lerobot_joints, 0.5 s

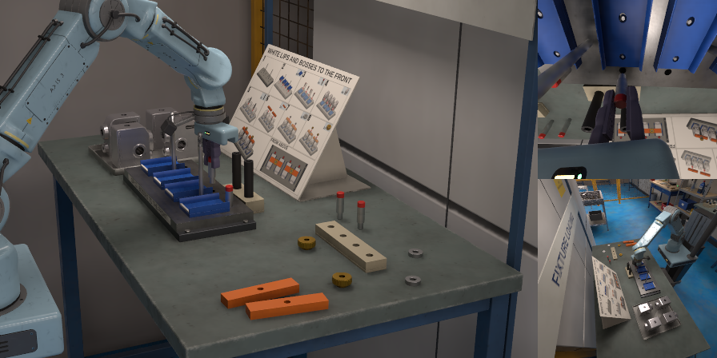R joints -27 41 -1 84 -16 63 -7, 584 255 103, 0 0 -100, -26 96 0, 15. Torso joints 521. Base. Camera -53 -1456 707, 39 86 -33, 91 -41 0
{"j1.pos": -26.7, "j2.pos": 41.3, "j3.pos": -1.2, "j4.pos": 84.3, "j5.pos": -16.4, "j6.pos": 63.5, "j7.pos": -7.1, "grip.pos": 21, "t1.pos": 521.2, "forward.pos": 0.0, "left.pos": 0.0, "turn_left.pos": 0.0}

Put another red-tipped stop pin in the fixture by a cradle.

{"j1.pos": -26.6, "j2.pos": 42.5, "j3.pos": -1.1, "j4.pos": 85.3, "j5.pos": -15.6, "j6.pos": 60.8, "j7.pos": -6.3, "grip.pos": 0, "t1.pos": 521.2, "forward.pos": 0.0, "left.pos": 0.0, "turn_left.pos": 0.0}
